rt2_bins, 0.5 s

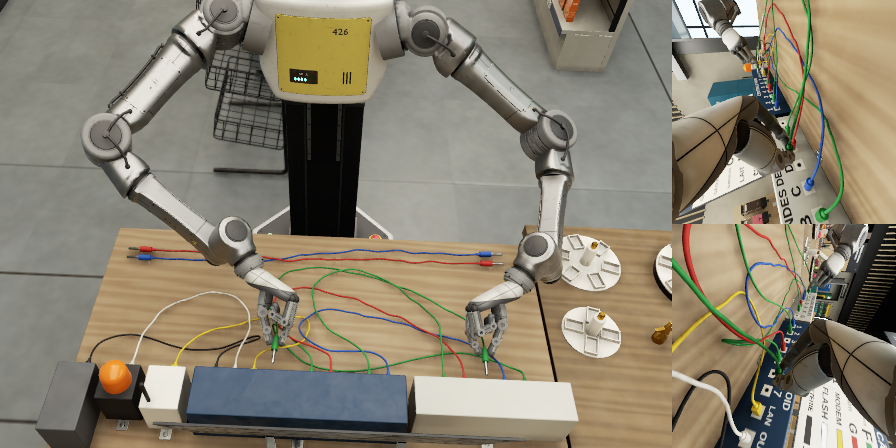R 718 -68 81, 83 -2 -56, 2 100 0, 1, tips 16 38 135, 17 61 137, 7 49 67, -12 47 60. L 722 370 77, 83 0 -56, 0 100 0, 1, tips 17 -39 133, 20 -62 134, 7 -49 68, -11 -46 60. Base. Camera 1385 49 1246, -65 0 -76, -3 100 3

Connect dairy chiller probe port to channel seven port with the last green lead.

0 132 128 124 128 128 129 255 126 116 134 125 140 135 128 128 128 128 128 128 130 128 126 128 127 127 255 126 138 132 126 118 133 128 128 128 128 128 128 128 128 128
